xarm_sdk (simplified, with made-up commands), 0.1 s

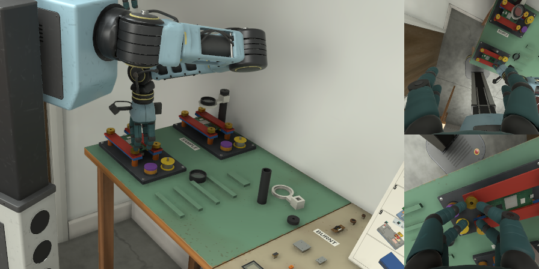R 295 -84 82, 0 0 -100, 66 75 0, 16, tips 19 -16 131, 19 16 131, -19 16 131, -19 -15 131. L 397 107 438, 0 0 -100, 0 -100 0, 112, tips 19 66 131, 19 -66 131, -19 -66 131, -19 66 131. Base. Camera -737 -825 759, 79 42 -45, 50 -86 8
right.set_servo_cartesian([295.1, -84.3, 82.0, 179.9, 0.1, 138.4])
right.set_gripper_position(118)
right.move_thumb(19.0, -16.0, 130.8)
right.move_index(18.6, 15.8, 130.7)
right.move_middle(-18.6, 16.0, 131.1)
right.move_ring(-18.6, -15.4, 130.5)
left.set_servo_cartesian([397.5, 107.3, 438.2, -180.0, 0.1, 0.1])
left.set_gripper_position(850)
left.move_thumb(18.6, 66.1, 131.0)
left.move_index(18.6, -66.1, 131.1)
left.move_middle(-18.6, -66.1, 131.0)
left.move_ring(-18.6, 66.1, 131.0)
base.move(0.0, 0.0, 0.0)

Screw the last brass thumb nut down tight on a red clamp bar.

right.set_servo_cartesian([296.9, -82.9, 76.0, 179.8, 0.1, 145.3])
right.set_gripper_position(121)
right.move_thumb(19.0, -16.2, 130.8)
right.move_index(18.6, 16.1, 130.8)
right.move_middle(-18.6, 16.0, 130.7)
right.move_ring(-18.6, -15.8, 130.6)
left.set_servo_cartesian([397.4, 107.5, 438.2, -180.0, 0.1, 0.1])
